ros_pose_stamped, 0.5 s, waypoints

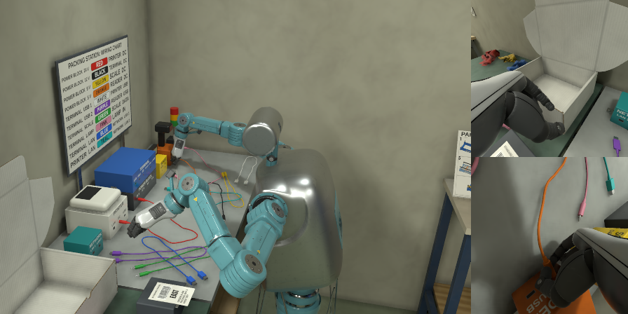R 676 -531 24, 44 -44 -78, -8 85 -52, 0, tips 22 37 104, 19 57 108, 7 45 62. L 478 400 214, 50 -28 -82, -50 -86 0, 14, tips 15 -26 124, 15 -68 126, 7 -43 74. Base. Camera -7 1522 974, 17 -90 -40, -98 -20 4
right_pose: {position: {x: 0.6762, y: -0.5312, z: 0.0242}, orientation: {x: -0.097, y: 0.939, z: -0.258, w: 0.207}}
right_gripper: {position: 0.0000}
right_thumb: {thumb_x: 0.0218, thumb_y: 0.0375, thumb_z: 0.1044}
right_index: {index_x: 0.0186, index_y: 0.0573, index_z: 0.1083}
right_middle: {middle_x: 0.0067, middle_y: 0.0448, middle_z: 0.0624}
left_pose: {position: {x: 0.4776, y: 0.4002, z: 0.2135}, orientation: {x: 0.921, y: -0.249, z: 0.290, w: 0.076}}
left_gripper: {position: 0.0145}
left_thumb: {thumb_x: 0.0149, thumb_y: -0.0260, thumb_z: 0.1242}
left_index: {index_x: 0.0149, index_y: -0.0675, index_z: 0.1255}
left_middle: {middle_x: 0.0067, middle_y: -0.0434, middle_z: 0.0738}
base: {forward: 0.0000, left: 0.0000, turn_left: 0.000}

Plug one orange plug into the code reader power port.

right_pose: {position: {x: 0.6724, y: -0.5295, z: 0.0247}, orientation: {x: -0.097, y: 0.939, z: -0.257, w: 0.208}}
right_gripper: {position: 0.0001}
right_thumb: {thumb_x: 0.0203, thumb_y: 0.0562, thumb_z: 0.0923}
right_index: {index_x: 0.0236, index_y: 0.0363, index_z: 0.0926}
right_middle: {middle_x: 0.0066, middle_y: 0.0448, middle_z: 0.0623}
left_pose: {position: {x: 0.4779, y: 0.4005, z: 0.2133}, orientation: {x: 0.921, y: -0.249, z: 0.290, w: 0.076}}
left_gripper: {position: 0.0147}
left_thumb: {thumb_x: 0.0153, thumb_y: -0.0257, thumb_z: 0.1246}
left_index: {index_x: 0.0154, index_y: -0.0676, index_z: 0.1257}
left_middle: {middle_x: 0.0066, middle_y: -0.0435, middle_z: 0.0739}
base: {forward: -0.0001, left: 0.0001, turn_left: 0.000}
